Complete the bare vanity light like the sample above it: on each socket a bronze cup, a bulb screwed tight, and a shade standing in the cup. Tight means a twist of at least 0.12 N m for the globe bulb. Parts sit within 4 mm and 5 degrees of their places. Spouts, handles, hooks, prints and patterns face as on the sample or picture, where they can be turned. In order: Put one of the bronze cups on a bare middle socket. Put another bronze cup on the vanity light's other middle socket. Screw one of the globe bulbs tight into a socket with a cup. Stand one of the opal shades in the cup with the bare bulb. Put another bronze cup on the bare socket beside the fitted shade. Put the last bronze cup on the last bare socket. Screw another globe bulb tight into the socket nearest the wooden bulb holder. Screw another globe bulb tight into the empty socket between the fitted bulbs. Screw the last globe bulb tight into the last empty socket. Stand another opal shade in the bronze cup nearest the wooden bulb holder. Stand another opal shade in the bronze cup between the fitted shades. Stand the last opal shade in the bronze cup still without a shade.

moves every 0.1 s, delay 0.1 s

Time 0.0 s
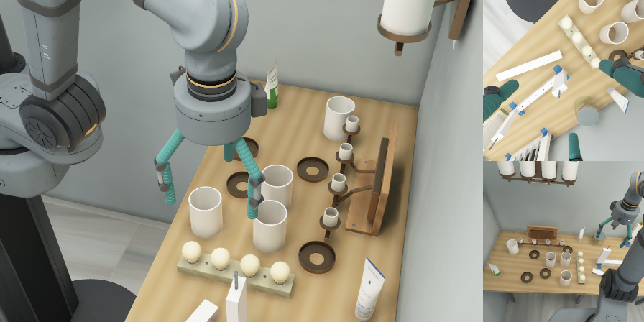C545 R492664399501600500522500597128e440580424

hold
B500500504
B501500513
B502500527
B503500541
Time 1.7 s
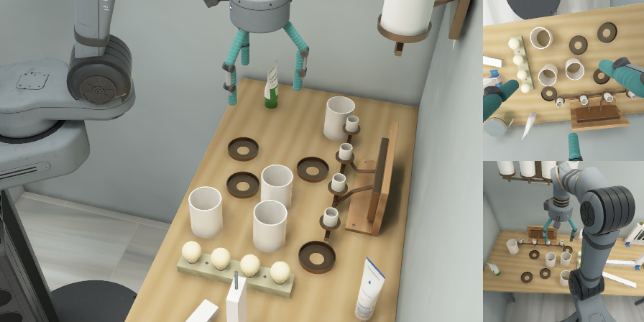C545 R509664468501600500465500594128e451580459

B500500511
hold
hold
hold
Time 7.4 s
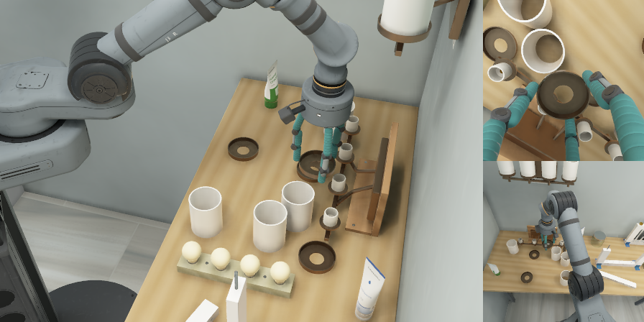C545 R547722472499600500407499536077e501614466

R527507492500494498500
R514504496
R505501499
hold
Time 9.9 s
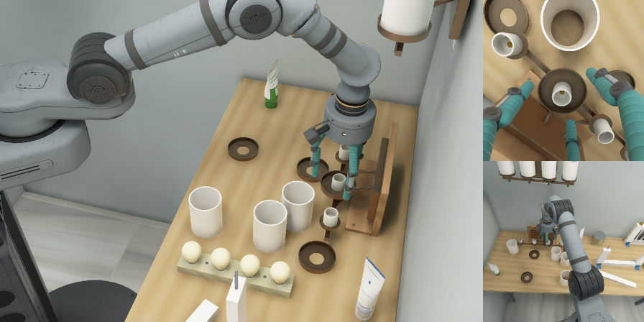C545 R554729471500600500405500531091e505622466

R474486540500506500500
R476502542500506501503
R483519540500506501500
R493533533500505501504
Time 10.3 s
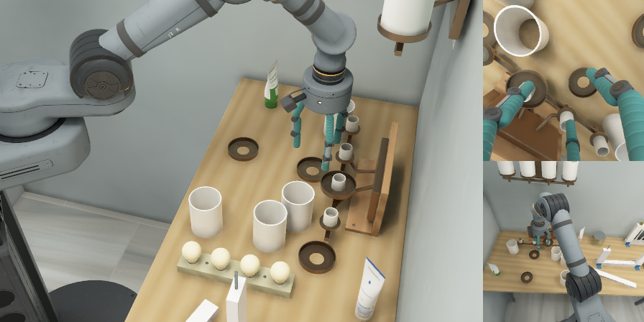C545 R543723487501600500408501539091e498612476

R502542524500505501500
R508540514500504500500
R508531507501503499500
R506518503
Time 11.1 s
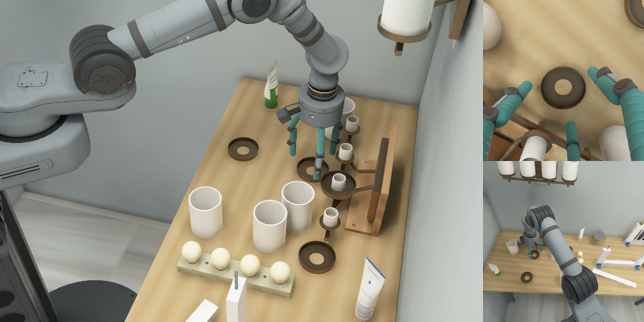C545 R544743499500600500412500547095e504628485

hold
R500507500
R500514500500500500490
R500517500
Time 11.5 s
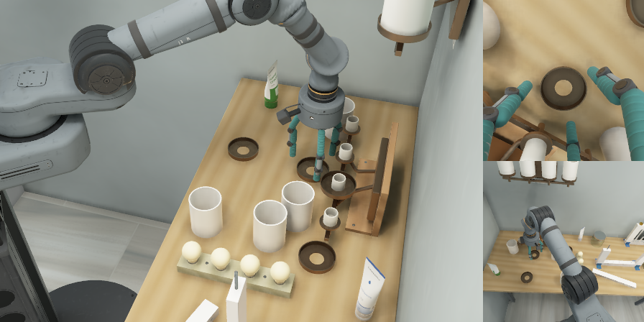C545 R544745499500600500412500547095e505629486

R500515500
R500509499
hold
hold
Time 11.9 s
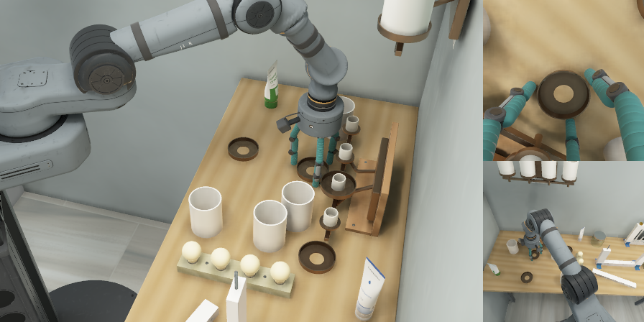C545 R544750498500600500412500547085e506634486

R500500500500500500489
hold
hold
hold
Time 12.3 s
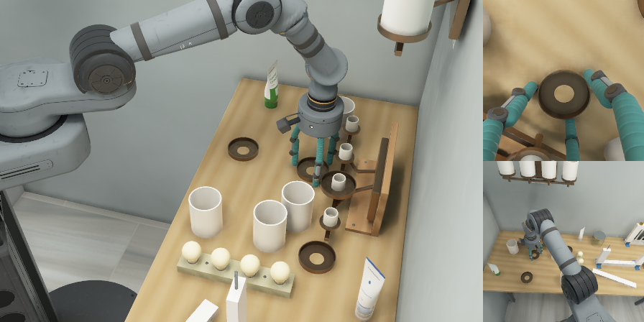C545 R544750498500600500412500547079e506634486

hold
hold
R500498500500500500496
R500490500
R500479500
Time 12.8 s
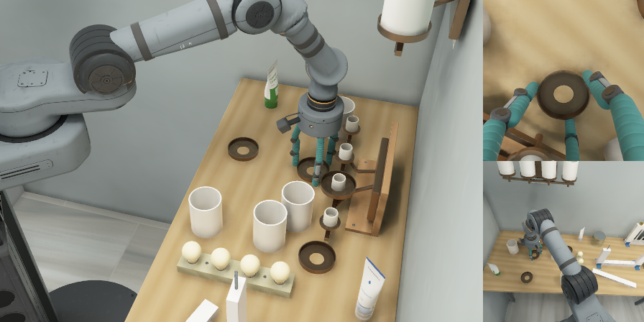C545 R544750498500600500412500547077e506634486

R500464500500498500500
R501452500500496500500
R506447499500494500500
R513450497500492501500
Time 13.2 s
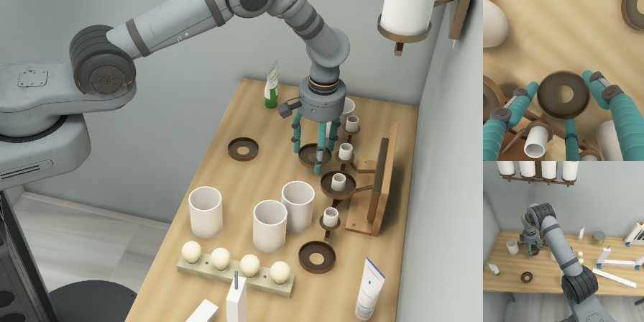C545 R545736498501600500410500544077e502623485

R527468494500492501500
R538489491500493500500
R536504491500494500500
R527508494
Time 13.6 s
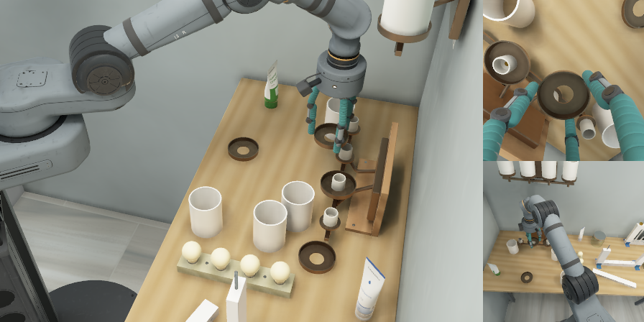C545 R554721496500600500406499534077e503623482

R514506497500498499500
hold
hold
hold
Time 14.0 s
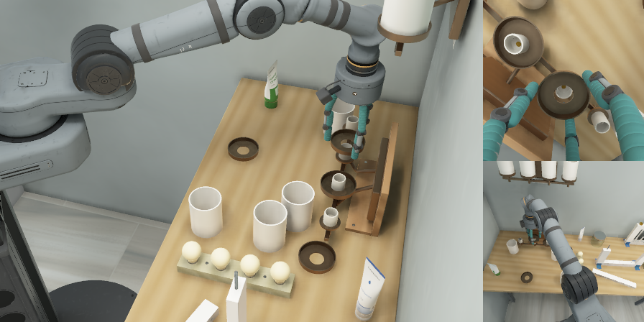C545 R562724495500600500405500530077e507633481

R500505500
R500510501
R500515501
R500518500
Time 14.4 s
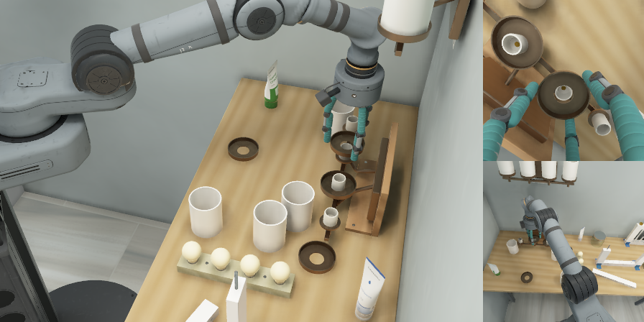C545 R562726495500600500405500530077e507634481

R500518500
R500514500
R500507500
R500502500
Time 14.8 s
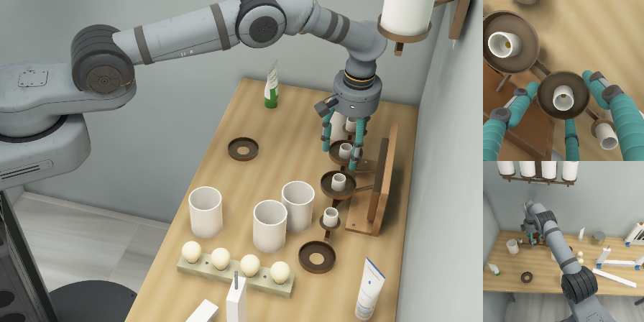C545 R562733495500600500405500530077e508639481

hold
hold
R500501500500500500513
hold
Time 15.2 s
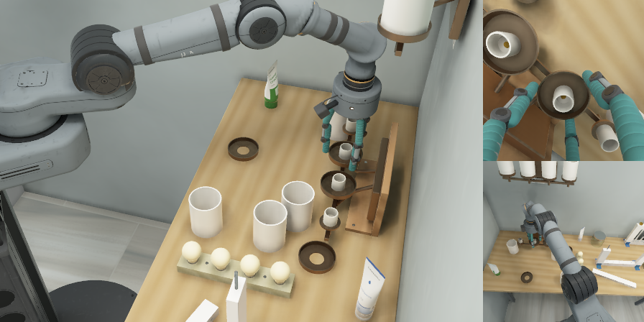C545 R562734495500600500405500530077e508639481

hold
hold
hold
hold
R500494500
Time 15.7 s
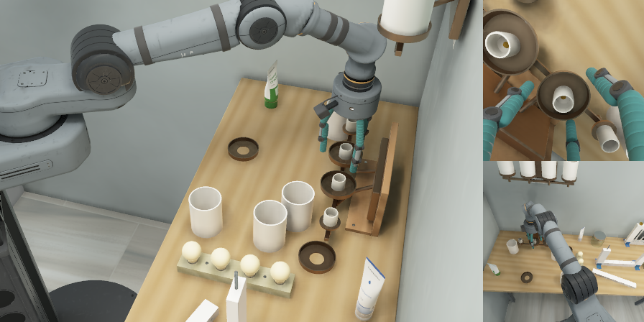C545 R561734495500600500405500530090e508639481

R498485499
R491475493500499500500
R481467485500498500500
R470468477500497500495
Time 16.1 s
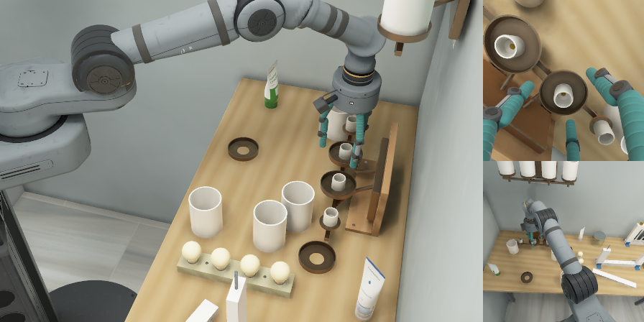C545 R560728494500600500404500530091e507632480

R461477471500497501500
R456487468500496501490
R454494467500496501500
R454499467500496501494
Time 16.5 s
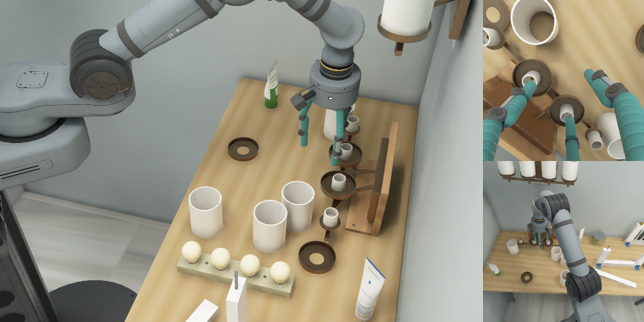C545 R545718482501600500403501525081e497610472

R454502467500495502500
R454504467499495502493
R454506467499495502500
R454507467500495502493
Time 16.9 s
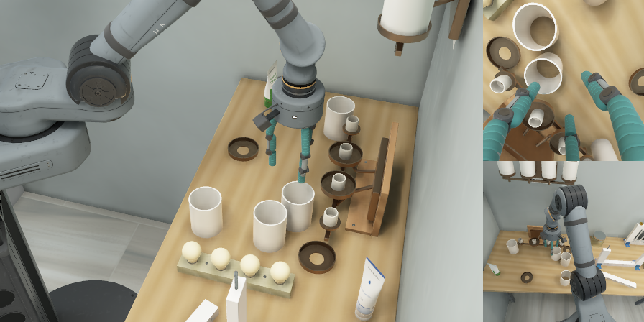C545 R526718468501600500402501518071e488599462

R455508467500496501500
R455509467500496501492
R455509468500496501500
R461507472500496501492
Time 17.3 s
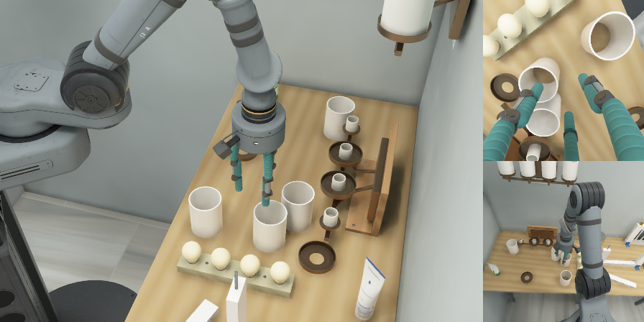C545 R507722453501600500401501511060e482594452

R471505479500497501500
R478504484500498501500
R481504486499498501500e495502485
R481505485499498501500e490503481
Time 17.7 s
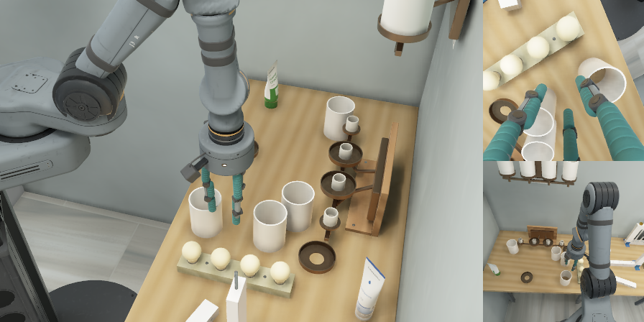C545 R494724443501600501400501507053e480593443

R476505481500498501500e483504476
R471504478500498500500e477503475
R470503479500498500500e475503476
R474502482e477501481
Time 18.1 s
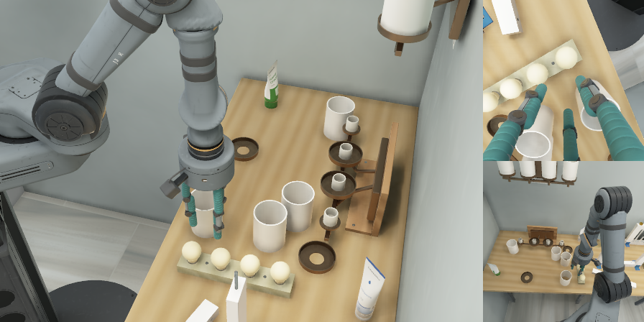C545 R484726435500600500400500504053e473594435

R481501487500498501500e482502485
R491501493e490501492
R498500498500500500500
hold
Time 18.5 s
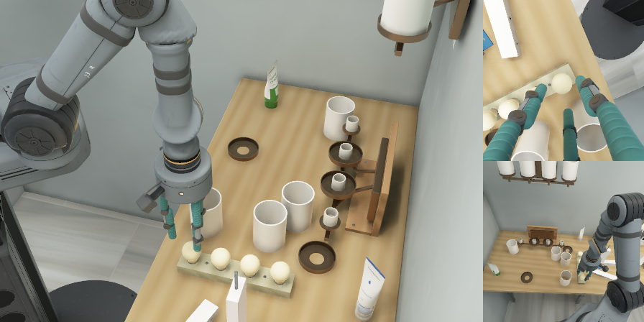C545 R476727429500600500400500501053e466595428

hold
R501509499
R502518498
R502526499
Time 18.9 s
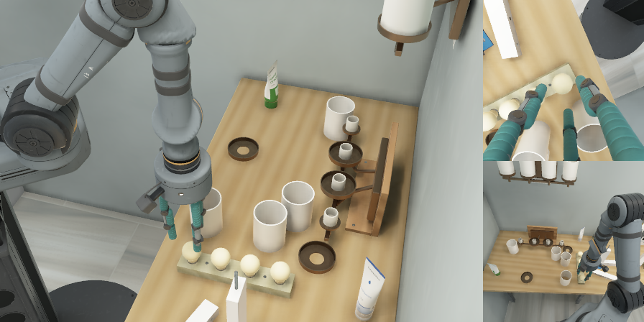C545 R476728429500600500400500502053e467596428

R501528500500500500493
R499524500
R500516499
R500508500
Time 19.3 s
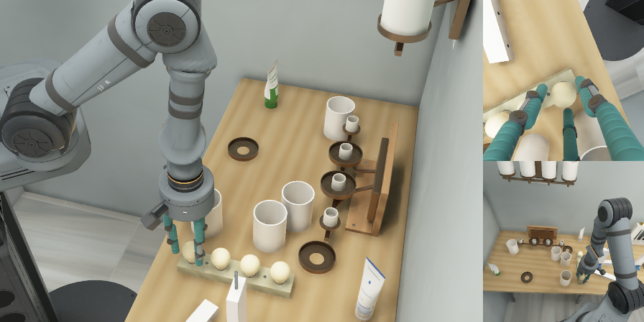C545 R476739429500600500400500502048e476607428

hold
hold
R500500500500500500489
hold
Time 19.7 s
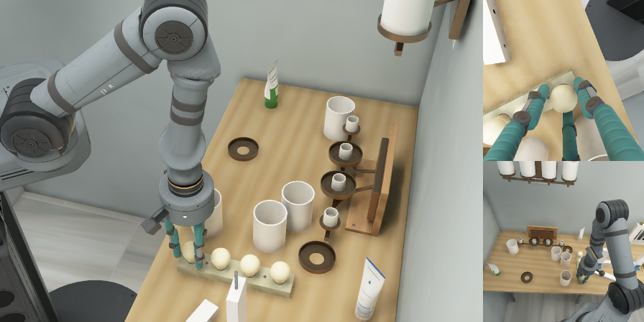C545 R476741429500600500400500502046e478609429

hold
hold
R500498500
R500490500
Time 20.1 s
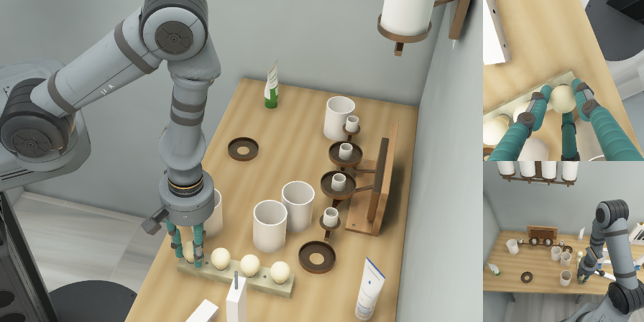C545 R476742429500600500400500502037e478609428

R500481500500499500500
R505471503500497500500
R510465508500495500500
R519467515500493500500
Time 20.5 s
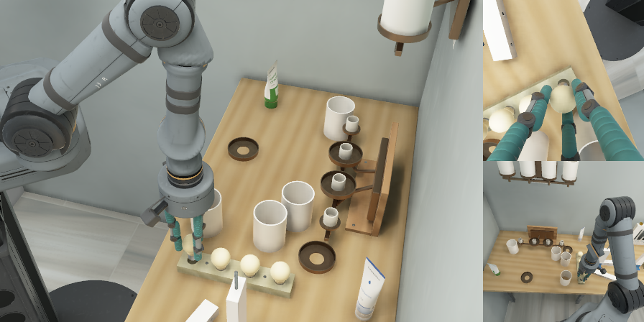C545 R477734429500600500400500500037e472601429

R530474523500490500500e484486514
R539479528500488500500e494495516
R541482530500487500500e506499519
R542486532500486500500e512503520
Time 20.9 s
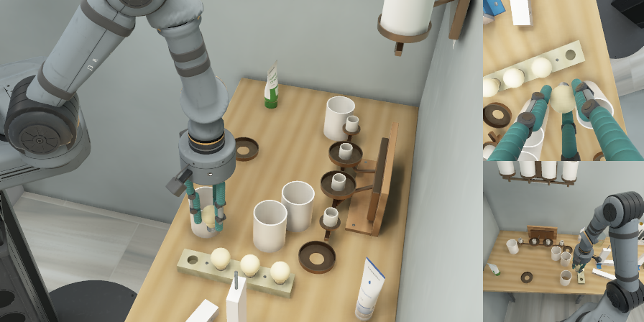C545 R488721438500600500401500486037e465593434

R542488532500486500500
R541489531500486500500
R542490531501485500500
R543492532501485499500
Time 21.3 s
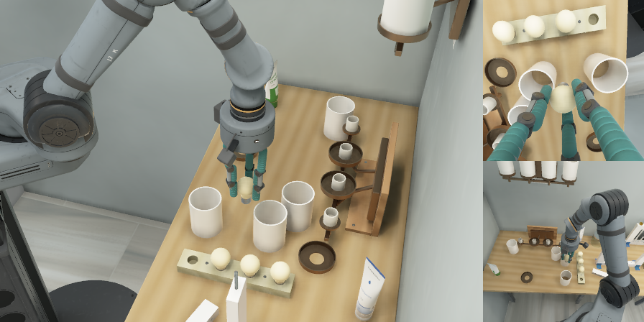C545 R506716452499600500406499466037e472595443

R543493532500485499500
R542494531500485499500
R542495532500485499500
R543497532500486499500
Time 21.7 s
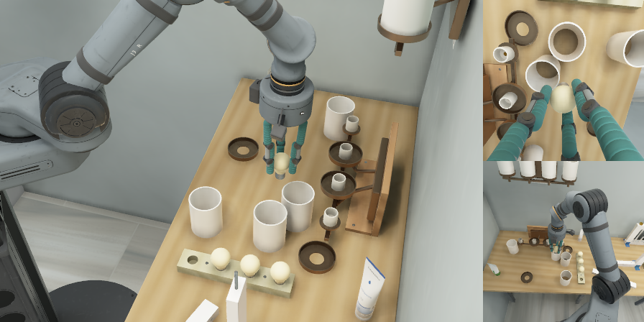C545 R524712466499600500416499446037e481600452

R544499532500486499500
R543501532500486499500
R543503532500487499500
R542505531500488499500
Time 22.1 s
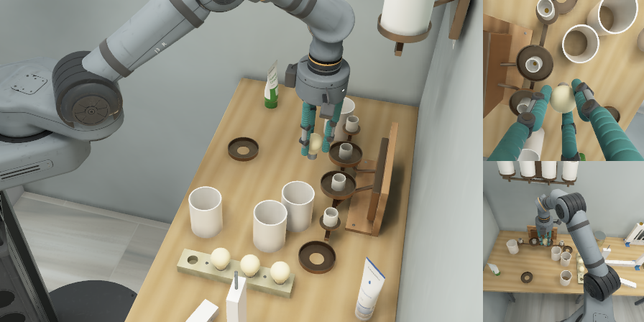C545 R542711480499600500430499429037e493610463

R542508530501489498500
R535509525501492498500
R525508517500495498500
R515505509500497498500
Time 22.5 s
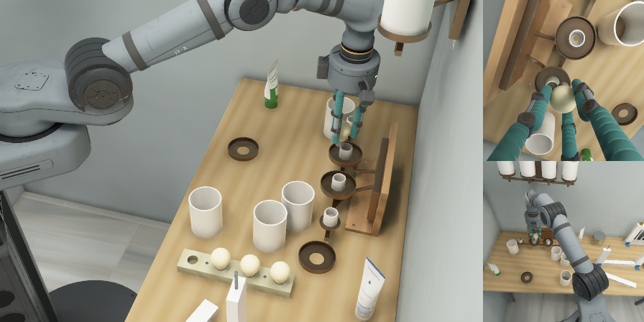C545 R558715492499600500442499419037e504627475

hold
R502500500
hold
hold
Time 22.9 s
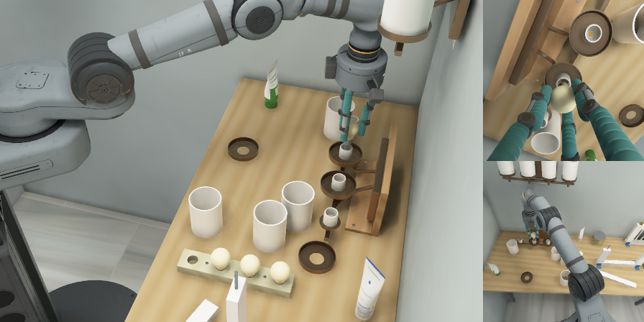C545 R561716495500600500444500417037e506632478

R500503501
R500506500
R500509500
R500510500
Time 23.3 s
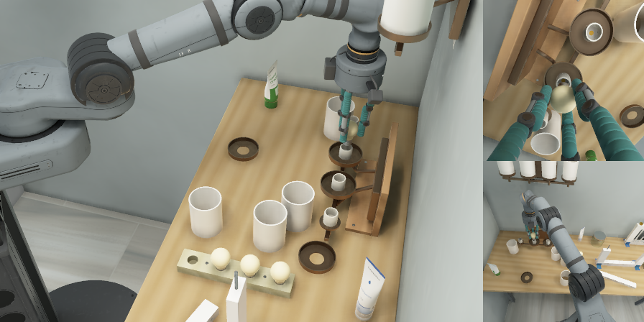C545 R561717495500600500444500417037e506632478

R500509500
R501508500
R500506500
hold
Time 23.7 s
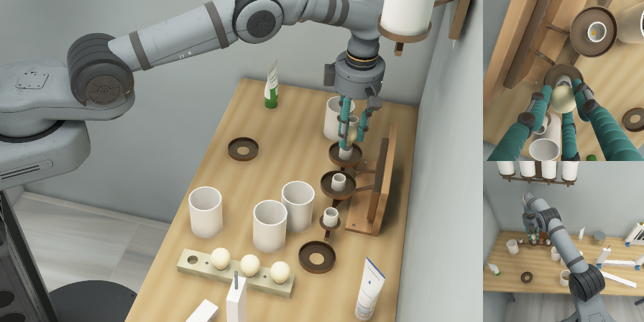C545 R561721495500600500444500417037e506634478

hold
R500502501500523500500
R500502501500546500500
R500502501500556500500
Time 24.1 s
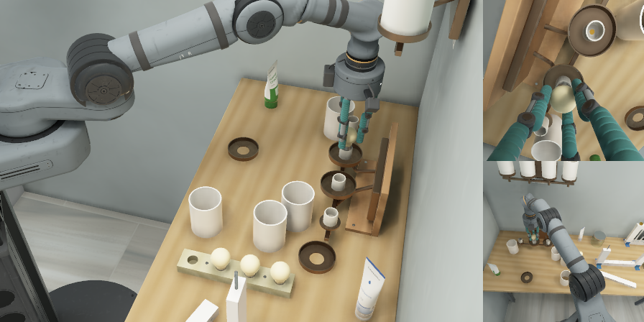C545 R561721495500600500434501425037e506634478

R500502501499557500500e501504501
R500502501500557500500
R500502500500557500500
R500502501500557500500
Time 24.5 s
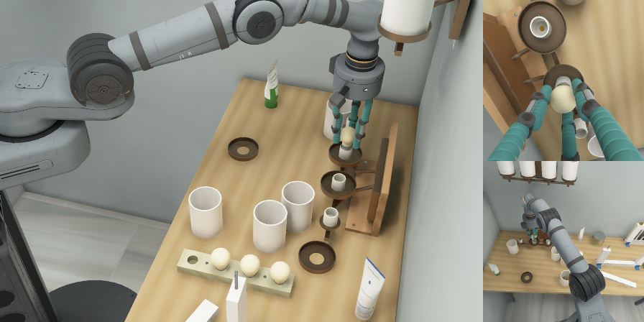C545 R561721495500600500400500498037e506634478

R500502501500557500500
R500502501500557500500
R500502501500557500500
R500502501500557500500
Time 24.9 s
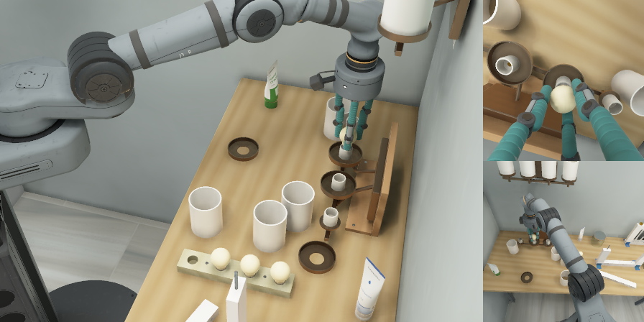C545 R561722495500600500432500573037e507633478

R500502501499557500500
R500502501499556500500
R500501501500557500500
R500501501499557500500e499502500
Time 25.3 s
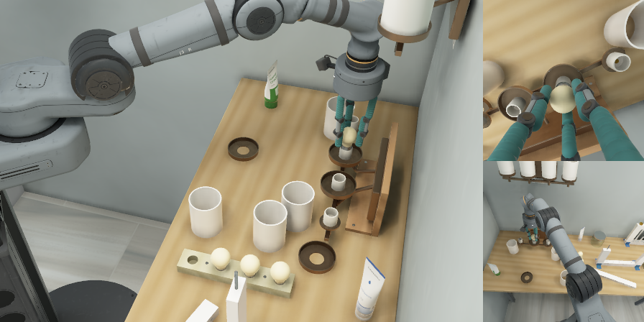C545 R561722495500600500508500600037e507633479

R500501501499557500500
R500501501500556500500
R500501501499556500500
R500501501499557500500
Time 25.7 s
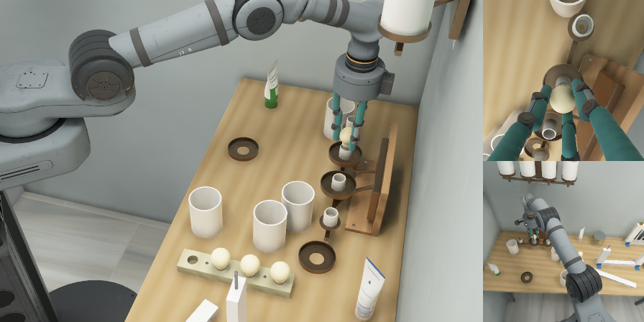C545 R561722495500600500580500560037e507633479

R500501501500557500500
R500501501500556500500
R500501501499556500500
R500501501499556500500
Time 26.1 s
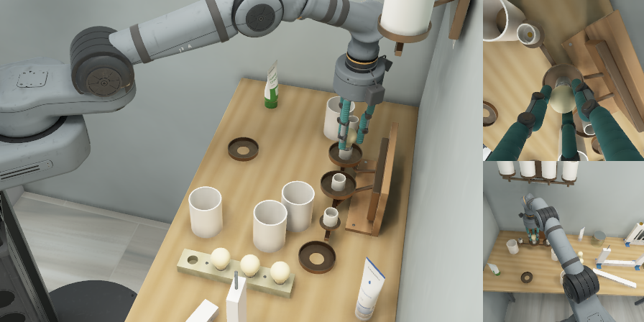C545 R561722495500600500598500481037e507632480

R500501501500557500500
R500501501499557500500
R500501501499554500500
R500500501499539500500
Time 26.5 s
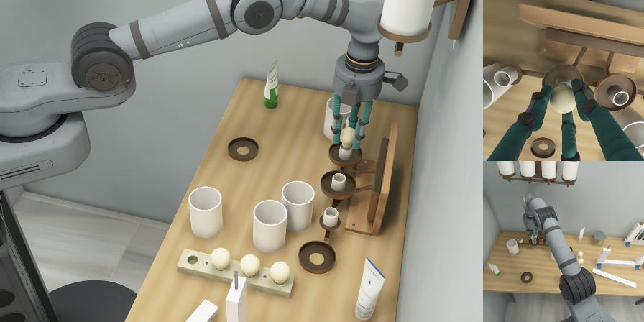C545 R561722495500600500552500414037e506632482

R500500501499524500500
R500500501500517500500
R500500501500515500500
R501500501499515500500
